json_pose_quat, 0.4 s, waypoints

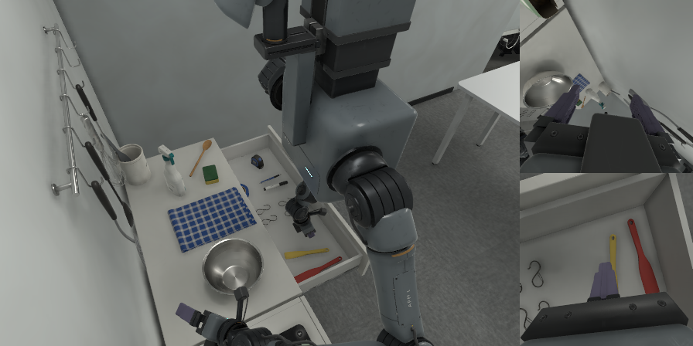R -60 -104 122, -34 9 -94, 4 100 8, 0. L 445 217 517, 47 -70 -54, 58 -21 78, 94. Base. Camera 389 550 1346, -22 -64 -73, -94 35 -2
{"right": {"position": [-0.060, -0.104, 0.122], "rotation": [0.175, -0.014, -0.984, -0.042], "gripper": 0.000}, "left": {"position": [0.445, 0.217, 0.517], "rotation": [0.477, 0.778, 0.406, 0.050], "gripper": 0.094}, "base": [0.000, 0.000, 0.000]}

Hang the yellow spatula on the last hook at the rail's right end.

{"right": {"position": [-0.071, -0.080, 0.117], "rotation": [0.218, -0.103, -0.970, -0.022], "gripper": 0.045}}
